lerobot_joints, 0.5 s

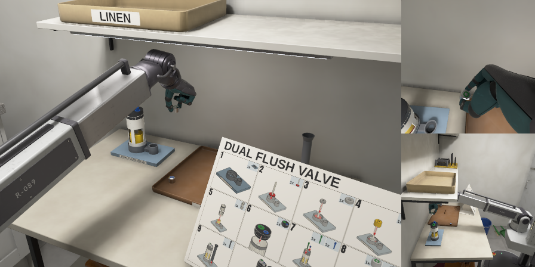R joints -18 103 220 6 -63 19, 807 291 182, -1 31 -95, 100 6 1, 4, tips 15 29 122, 16 64 122, 7 33 70, -8 29 64, -17 31 57. Torso joints 508. Base. Camera 119 -657 661, 57 69 -44, 76 -65 -1
{"j1.pos": -17.6, "j2.pos": 103.1, "j3.pos": 220.1, "j4.pos": 6.1, "j5.pos": -62.6, "j6.pos": 19.3, "grip.pos": 5, "thumb_x.pos": 15.1, "thumb_y.pos": 28.8, "thumb_z.pos": 121.7, "index_x.pos": 16.0, "index_y.pos": 64.0, "index_z.pos": 122.3, "middle_x.pos": 7.0, "middle_y.pos": 32.6, "middle_z.pos": 69.7, "ring_x.pos": -7.8, "ring_y.pos": 28.8, "ring_z.pos": 64.5, "little_x.pos": -17.1, "little_y.pos": 31.2, "little_z.pos": 56.6, "t1.pos": 507.9, "forward.pos": 0.0, "left.pos": 0.0, "turn_left.pos": 0.0}

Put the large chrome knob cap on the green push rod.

{"j1.pos": -20.3, "j2.pos": 104.7, "j3.pos": 233.8, "j4.pos": 25.7, "j5.pos": -72.9, "j6.pos": -11.2, "grip.pos": 0, "thumb_x.pos": 16.2, "thumb_y.pos": 40.0, "thumb_z.pos": 118.5, "index_x.pos": 17.4, "index_y.pos": 52.7, "index_z.pos": 119.5, "middle_x.pos": 7.0, "middle_y.pos": 32.8, "middle_z.pos": 69.4, "ring_x.pos": -7.9, "ring_y.pos": 29.0, "ring_z.pos": 63.5, "little_x.pos": -16.7, "little_y.pos": 31.2, "little_z.pos": 57.2, "t1.pos": 508.0, "forward.pos": -0.1, "left.pos": 0.1, "turn_left.pos": 0.0}
